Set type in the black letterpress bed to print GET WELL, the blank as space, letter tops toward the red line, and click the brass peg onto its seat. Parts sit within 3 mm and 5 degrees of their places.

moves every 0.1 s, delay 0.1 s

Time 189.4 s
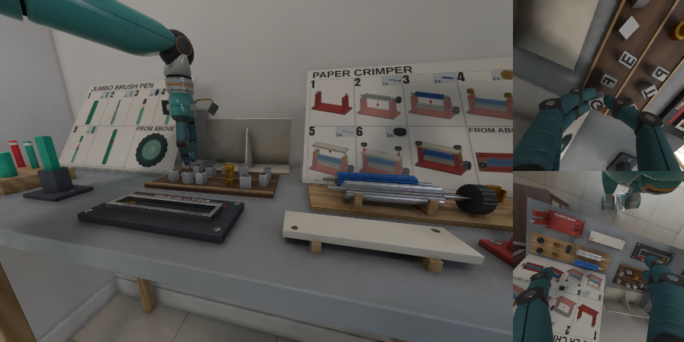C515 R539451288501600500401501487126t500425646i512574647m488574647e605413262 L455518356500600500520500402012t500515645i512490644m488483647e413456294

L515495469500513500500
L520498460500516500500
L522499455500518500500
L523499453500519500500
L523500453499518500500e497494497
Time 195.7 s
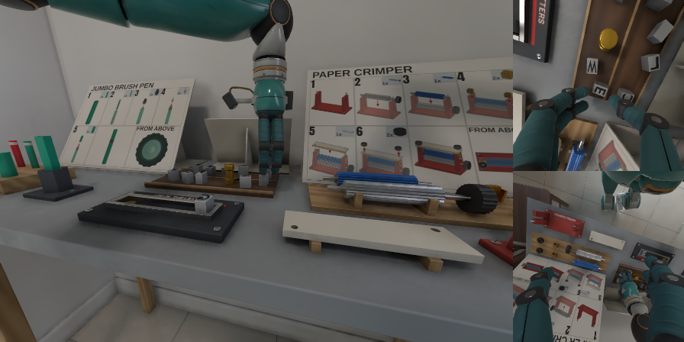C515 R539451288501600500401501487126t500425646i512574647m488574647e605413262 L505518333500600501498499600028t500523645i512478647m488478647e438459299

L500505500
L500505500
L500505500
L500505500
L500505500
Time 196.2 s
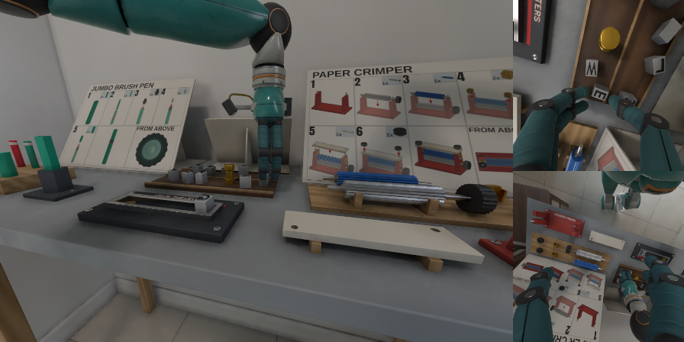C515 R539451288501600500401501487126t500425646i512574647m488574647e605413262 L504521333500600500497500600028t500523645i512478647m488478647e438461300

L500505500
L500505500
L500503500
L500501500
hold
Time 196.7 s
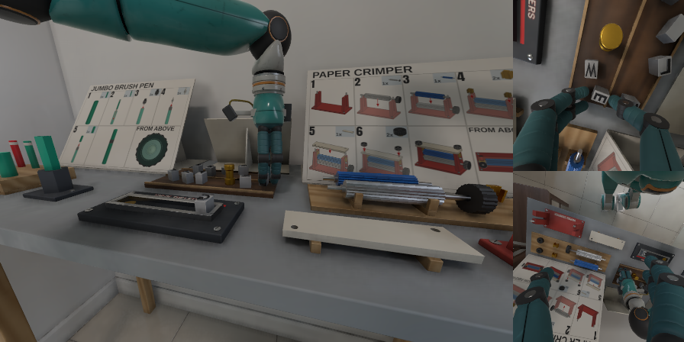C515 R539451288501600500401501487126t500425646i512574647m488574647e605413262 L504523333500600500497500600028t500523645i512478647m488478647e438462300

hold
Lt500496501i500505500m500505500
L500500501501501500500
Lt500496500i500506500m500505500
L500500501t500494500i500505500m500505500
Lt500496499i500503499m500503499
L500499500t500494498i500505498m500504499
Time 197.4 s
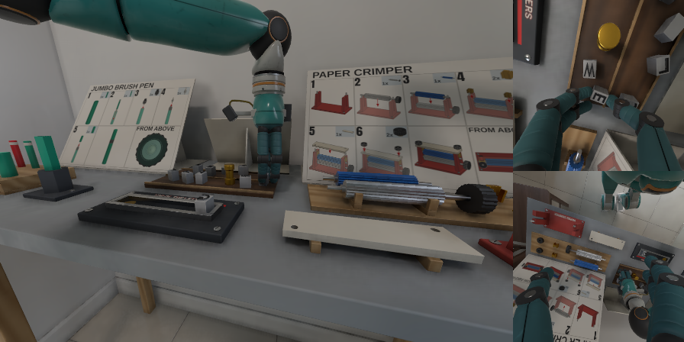C515 R539451288501600500401501487126t500425646i512574647m488574647e605413262 L504523334500600501498499600017t500518646i512484647m488484647e438462300

L500496500t500492497i500507497m500505498
L500491500
L500484499500498500500t500492497i500509497m500504499
L499480499500496500500
L496484496500488500500i500510497
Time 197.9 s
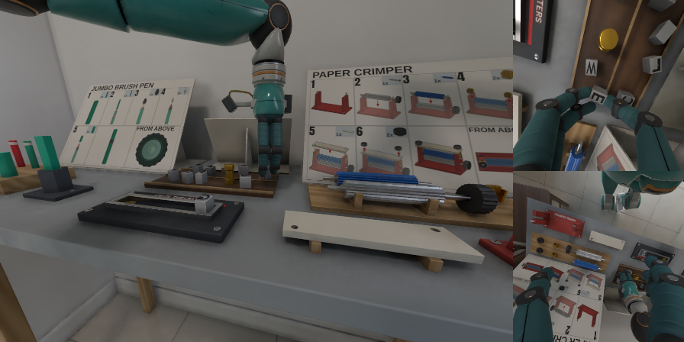C515 R539451288501600500401501487126t500425646i512574647m488574647e605413262 L504518334500600501496499600012t500516645i512483647m488490645e438460300

L493490492500478500500e492490499
L489494489500466500500e486491498
L487498486499457500500e481495497
L485501484499453500500e481495497
L484501484500451500500e480493496
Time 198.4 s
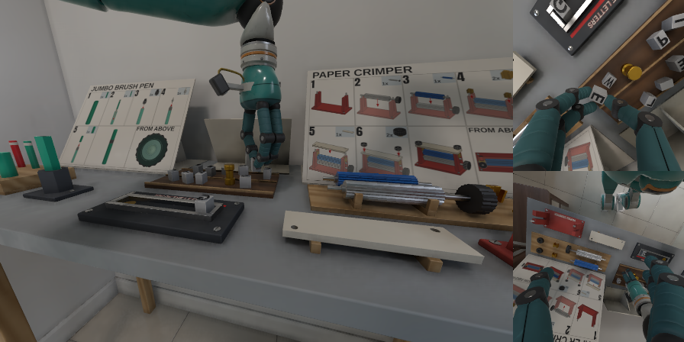C515 R539451288501600500401501487126t500425646i512574647m488574647e605414262 L498514327500600500434500575012t500516645i512483647m488491645e429455298

L484499483500449500500
L484499483499449500500t500493498i500511496
L484500483499449500500
L484500483499448500500e483491494
L484500484500449500500e482489492
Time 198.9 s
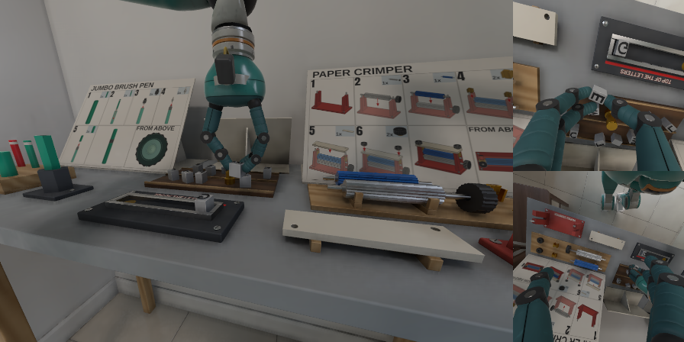C515 R539452288501600500401501487126t500425646i512574647m488574647e605415262 L490515317500600500400500496012t500515645i512483647m488491645e420454294

L484499484500449501500e482491492
L484500483499449500500e483493492
L485500483500449500500e482492491
L485500483500450500500e484492491
L485500484500450500500e485493491
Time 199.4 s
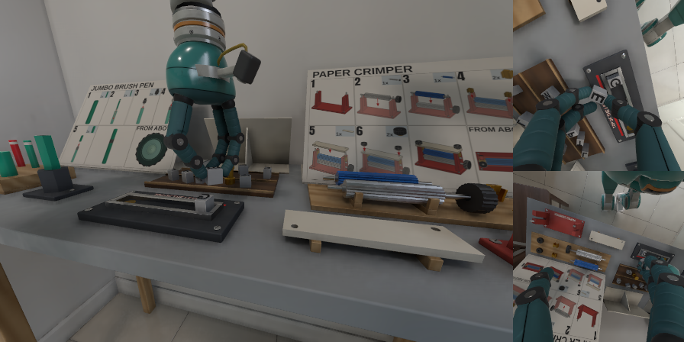C515 R540452288501600500401501487126t500425646i512574647m488574647e605415262 L482515308500600501446501416012t500515645i512483647m488491645e411449290

L486499486500456500500e487492491
L489501489499465500500e491494493
L493503493499477500500
L496507496500487500500
L498509498500494501500
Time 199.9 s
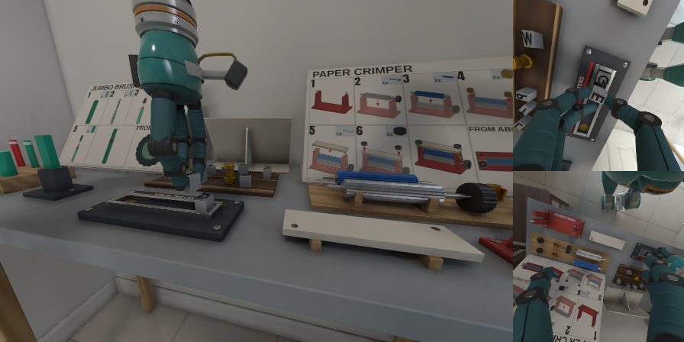C515 R540452288501600500401501487126t500425646i512574647m488574647e605415262 L476516302500600500508500400012t500515645i512483647m488491645e404446286

L500508499
L501504500500500500500
hold
L500500500
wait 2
L499502500503498499500
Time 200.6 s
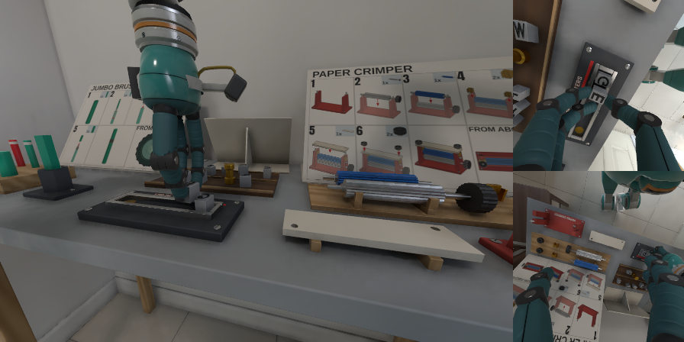C515 R539452288501600500401501487126t500425646i512574647m488574647e605415262 L476519302500600500511500401012t500515645i512483647m488491645e404447286

L499504500506496498500
L500504499
L502504499
L503505500
L503504500
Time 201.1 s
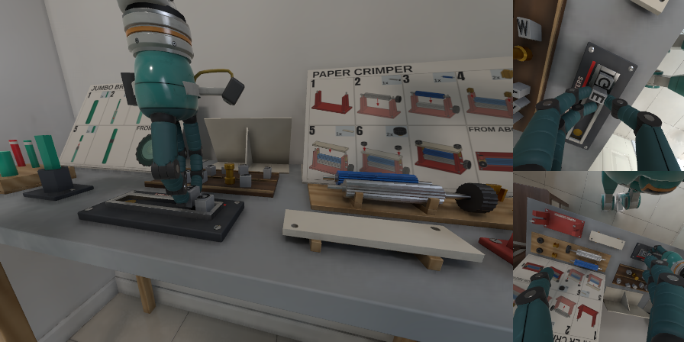C515 R540452288501600500401501487126t500425646i512574647m488574647e605415262 L476521302502600506515505401012t500515645i512483647m488491645e403448286

L502502499
L503501499
L503501499
L503500500
hold
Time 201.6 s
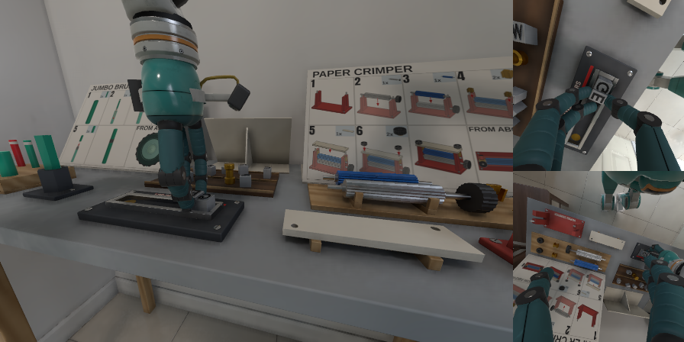C515 R540452288501600500401501487126t500425646i512574647m488574647e605415262 L478522301501600506515505401012t500516645i512483647m488491645e405448287

hold
hold
Lt500497499i500506498
L500498500t500499500i500501500
L500494500t500501500i500498500m500498500
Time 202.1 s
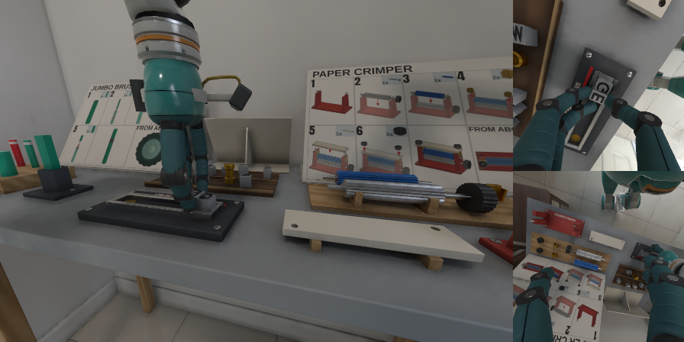C515 R540452288501600500401501487126t500425646i512574647m488574647e605415262 L478522301501600506515505401013t500516646i512483647m488491645e405448287

L500491500500501500500t500503500i500497500m500497500
L499488502500505500500t500504499i500497499m500495500
L498488505500512500500t500505500i500496500m500492501
L495493510499524500500t500504500i500497499m500492501
L493498515499535501500m500493501e494503498
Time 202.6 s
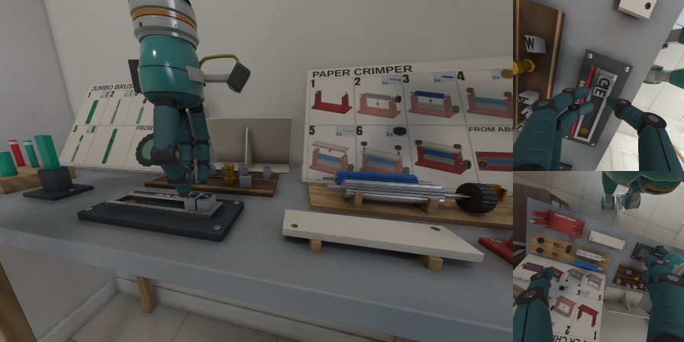C515 R540452288501600500401501487126t500425646i512574647m488574647e605415262 L477517304503600505495505400024t500522645i512478647m488483645e403447286

L491500519499544501500i500500499e495506499
L490500522499550501500t500501500m500497501e494507499
L489500522499553501500e495510500
L490500522500553501500i500500501e498508501
L490501522500554501500e500508502
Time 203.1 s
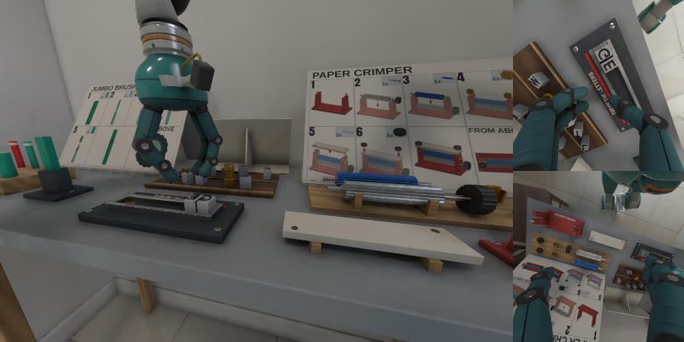C515 R539451288501600500401501487126t500425646i512574647m488574647e605413262 L471516315503600501423503437028t500523645i512478646m488479646e401450287

L490500523500554501500e501506502
L490500522500553501500e502506503
L490499522501553501500e503506502
L490500522501554500500e503507503
L490500521501552500500e502505502
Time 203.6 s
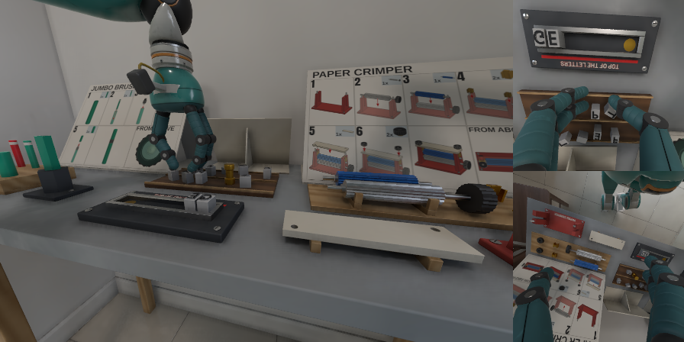C515 R539451288501600500401501487126t500425646i512574647m488574647e605413262 L465515328501600499409501542028t500523645i512478647m488478647e402454288

L491501519502547500500
L493500516502539500500
L495501511501527501500
L497502506501516501500
L499502503501507500500
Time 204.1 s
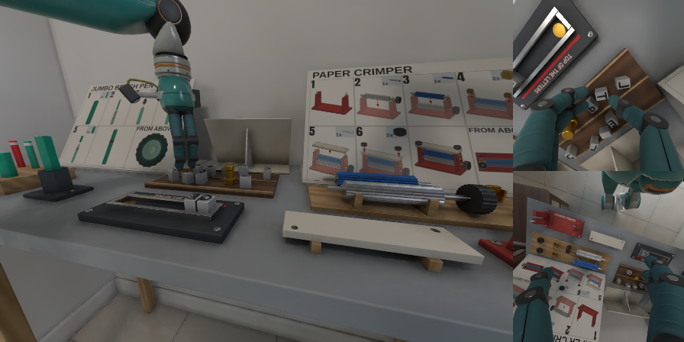C515 R539451288501600500401501487126t500425646i512574647m488574647e605413262 L462516336500600500450500586028t500523645i512478647m488478647e403456289

L500502501
L500501500500500500500
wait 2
L500500500
L499502500
L499504499
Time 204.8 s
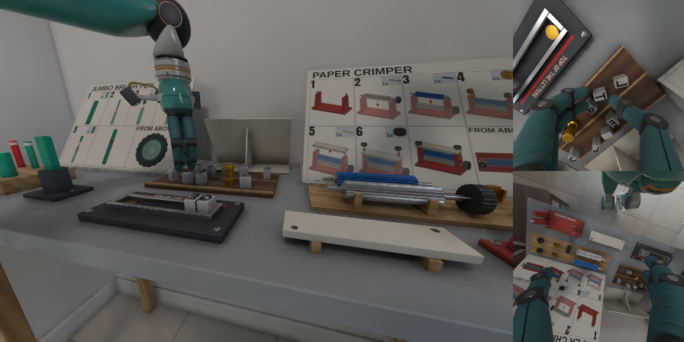C515 R539451288501600500401501487126t500425646i512574647m488574647e605413262 L461517336500600501453499588028t500523645i512478647m488478647e403457289

L498505499499501500500
L498505500
L499505500
L500505500
L500505499
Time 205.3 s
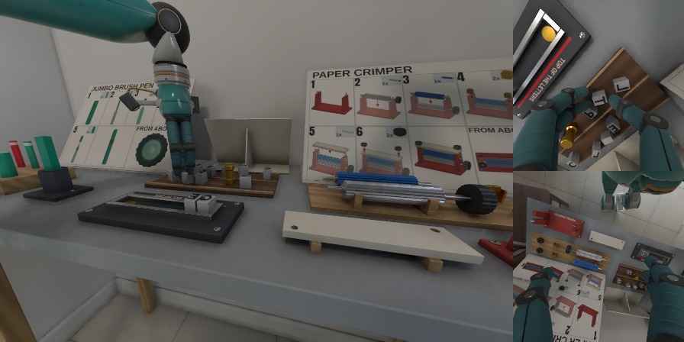C515 R539451288501600500401501487126t500425646i512574647m488574647e605413262 L461519336500600500454500589028t500523645i512478647m488478647e402458289

L500505500
L500506500
L500505500
L500505500
L500505500
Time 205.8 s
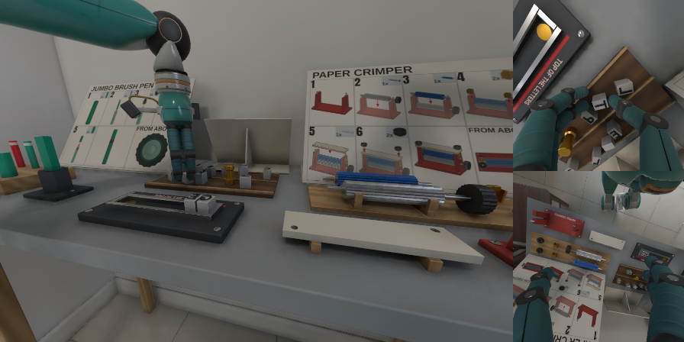C515 R539451288501600500401501487126t500425646i512574647m488574647e605413262 L461522336500600500454500589028t500523645i512478647m488478647e402460289

hold
hold
hold
L500500501t500495500i500506500m500505500
L499499502
L499500501t500495500i500506499m500505500
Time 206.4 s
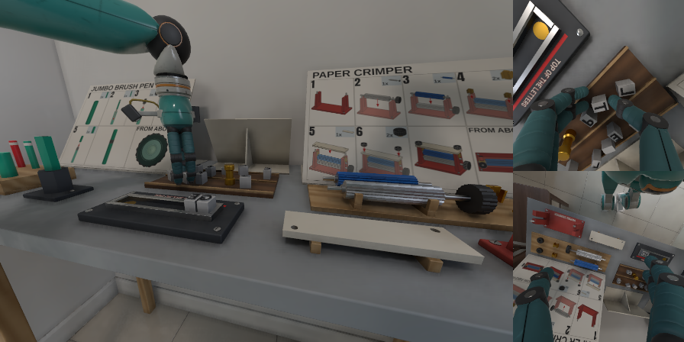C515 R539451288501600500401501487126t500425646i512574647m488574647e605413262 L461524336500600500454500589026t500522645i512479647m488479647e402460290

L500500500501500499500t500495500i500505499m500505500
L500500500t500497499m500502499
L500500500500500500500t500494497i500504498m500504498
L500497500t500492496i500505498m500507497e501494500
L500492500t500493497
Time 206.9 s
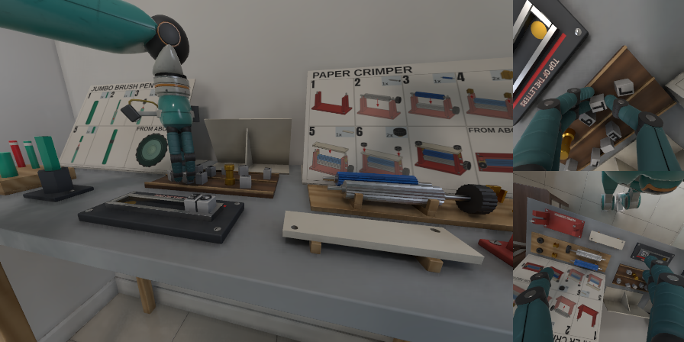C515 R539451288501600500401501487126t500425646i512574647m488574647e605413262 L460523336501600501454500589015t500517645i512486646m488483647e402461289

L500485500500501500500m500509497
L501481498500503500500t500495499i500502500
L503483491500509500500
L506488482500517500500
L510494472500527501500
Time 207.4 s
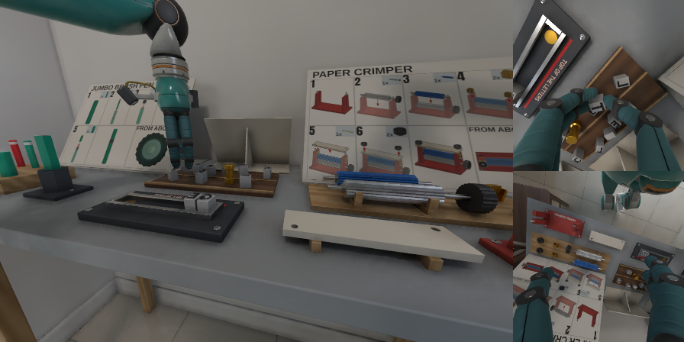C515 R540452288501600500401501487126t500425646i512574647m488574647e605415262 L462517332501600501462500593012t500516645i512491645m488483647e401457287

L513497464500535500500t500493498i500501500m500510497
L515500458500539500500e494497496
L515500457500541500500e496496497
L514500462500537500500e499498499
L511500471500529500500
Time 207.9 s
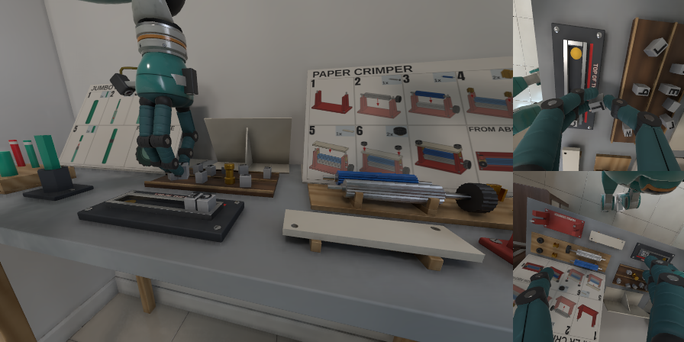C515 R540452288501600500401501487126t500425646i512574647m488574647e605414262 L469515311500600501531499595011t500515645i512492645m488482647e399455285

L507504482499518500500
L503508490499509500500
L501509496500504500500
L500507499
L500504500
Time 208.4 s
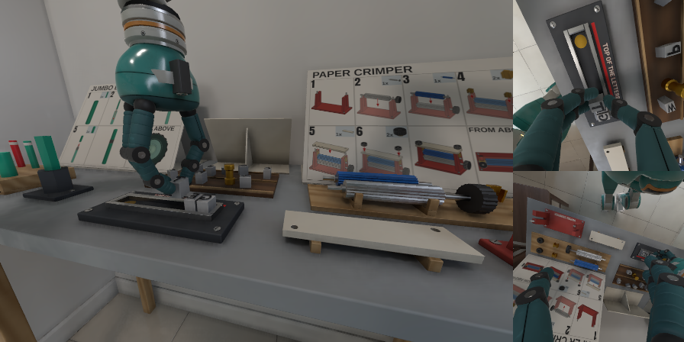C515 R539451288501600500401501487126t500425646i512574647m488574647e605413262 L472518305500600501554499584011t500515645i512492645m488482647e399457287

hold
hold
hold
L500501500498500499500
L501503501495502498500
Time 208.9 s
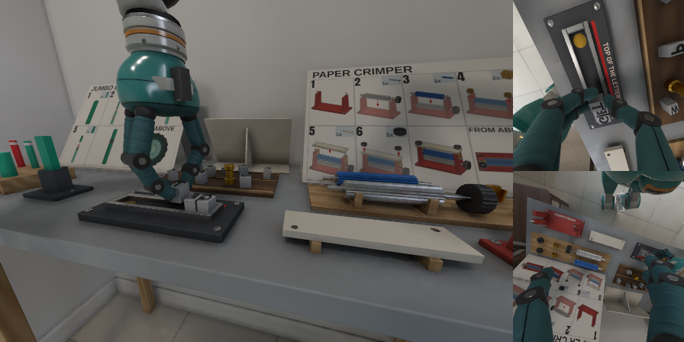C515 R539451288501600500401501487126t500425646i512574647m488574647e605413262 L472518305500600501554499584011t500515645i512492645m488482647e399457287

L501504502495502498500
L502505501
L502505499
L502504499
L502503500
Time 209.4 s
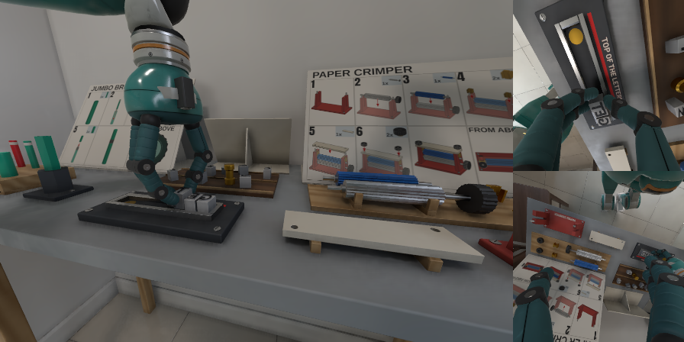C515 R539451288501600500401501487126t500425646i512574647m488574647e605413262 L473521305503600496556502583011t500515645i512492645m488482647e399459288

L503502500
hold
L501500500
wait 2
L500499500t500497499m500506498
L500498500t500501500m500501500
L500494500t500501500i500498500m500498500
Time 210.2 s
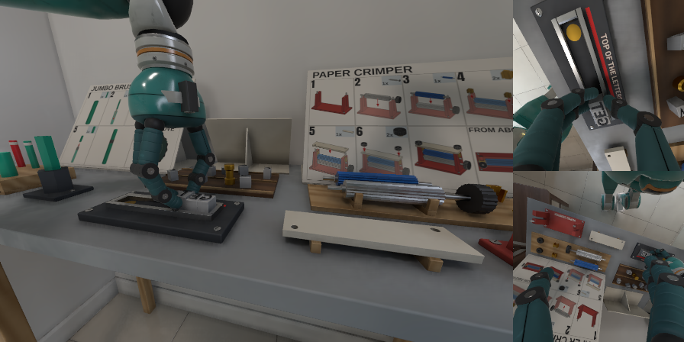C515 R539451288501600500401501487126t500425646i512574647m488574647e605413262 L474522305502600496555502583011t500515645i512492645m488482647e400460288

L500490501t500502500i500497500m500497500
L501484505500496500500t500503500i500495500m500496500
L502481512500490500500t500508500i500489501m500493500
L503485524501480501500t500510500i500486502e508489503
L505491536501471501500e513492506
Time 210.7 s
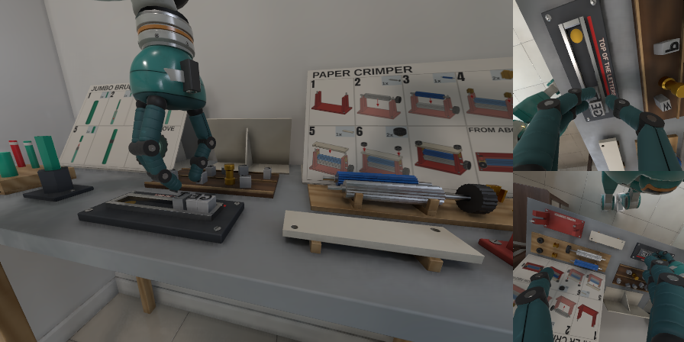C515 R539451288501600500401501487126t500425646i512574647m488574647e605413262 L474515308503600496549502587021t500520645i512486645m488477647e401457288

L506496546501463501500i500493501e519495509
L506499552501457501500i500496500
L507500554501456502500
L507501552501457502500
L507500547501461502500
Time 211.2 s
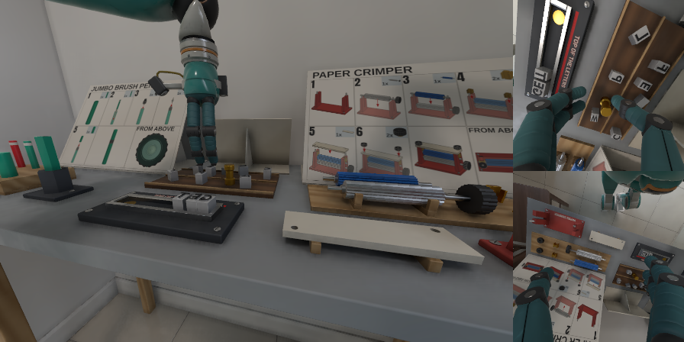C515 R539451288501600500401501487126t500425646i512574647m488574647e605413262 L477513333502600499481502598037t500527645i512474646m488473647e413455294

L505501540501467502500e531499508
L503505527501478501500
L502508515501488500500
L501510506501494500500
L500509502
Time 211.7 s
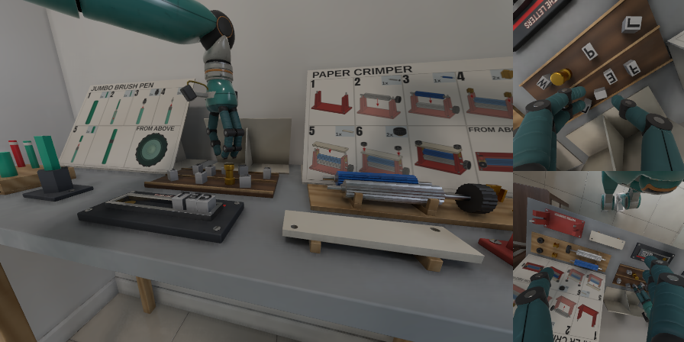C515 R539451288501600500401501487126t500425646i512574647m488574647e605413262 L479515351501600500433501574037t500527645i512474646m488473647e427457298

L500505500
hold
hold
hold
L500505500500501500500t500492500i500508500m500510499
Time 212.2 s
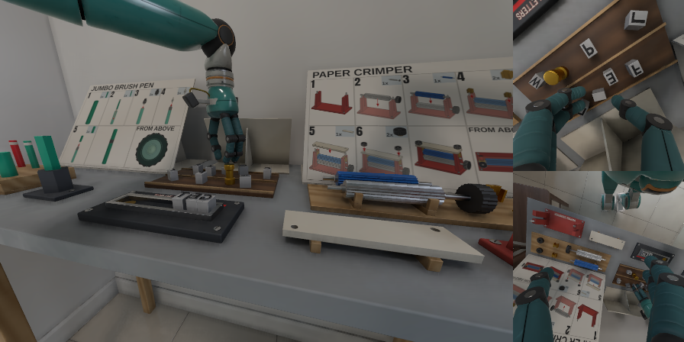C515 R539451288501600500401501487126t500425646i512574647m488574647e605413262 L479517351500600500433500574037t500527645i512474646m488473647e427457298

L499510500500502500500t500488500i500511500m500513499
L499515499t500489500i500511500
L500516500t500497499i500502499m500503499
L500511500t500498500i500502500m500502500
L500506500t500498500
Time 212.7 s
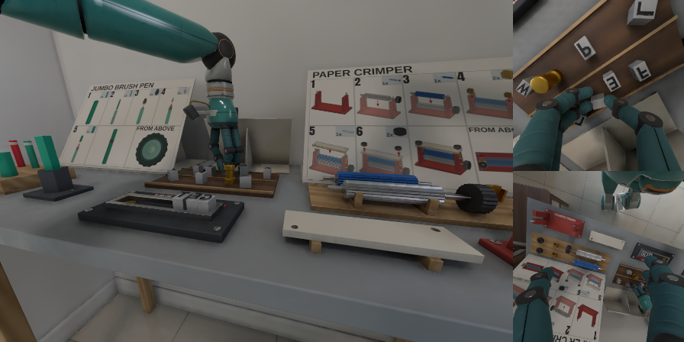C515 R539451288501600500401501487126t500425646i512574647m488574647e605413262 L479523351500600501434500575017t500518645i512484646m488483646e426461298

Lt500493498i500504499m500505499
L501502500t500492497i500505499m500506498
Lt500492497m500508498
L500500500t500492497i500503499m500508497
L500497500i500502499
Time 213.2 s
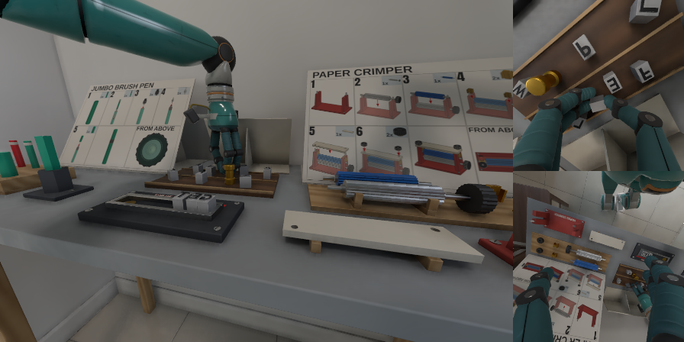C515 R539451288501600500401501487126t500425646i512574647m488574647e605413262 L479524351500600500434500575013t500516645i512489645m488483647e426461298

L500492500m500509497
L500484499500501500500
L499479497500503500500
L497479489500509500500e491486497
L495481480500516500500e482486494
